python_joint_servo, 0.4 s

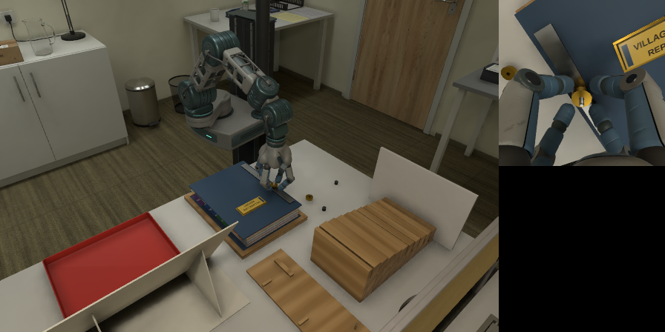R joints -30 -56 32 91 0 58 165, 230 510 840, 0 -1 -100, 20 -98 1, 34, tips 0 -26 158, 26 0 157, 0 26 157, -26 0 158. Torso joints 508. Base. Camera 929 1134 1597, -55 -59 -59, -72 69 -1
arm.servo_j([-0.524, -0.983, 0.551, 1.581, -0.002, 1.016, 2.878])
arm.gripper.move(0.034)
arm.move_thumb(0.000, -0.026, 0.158)
arm.move_index(0.026, 0.000, 0.157)
arm.move_middle(0.000, 0.026, 0.157)
arm.move_ring(-0.026, 0.000, 0.158)
torso.move(0.508)
base.move(0.000, 0.000, 0.000)

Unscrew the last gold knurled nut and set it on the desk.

arm.servo_j([-0.519, -0.991, 0.549, 1.588, 0.000, 1.003, 2.862])
arm.gripper.move(0.018)
arm.move_thumb(0.000, -0.020, 0.158)
arm.move_index(0.018, 0.000, 0.157)
arm.move_middle(0.000, 0.018, 0.157)
arm.move_ring(-0.020, 0.000, 0.158)
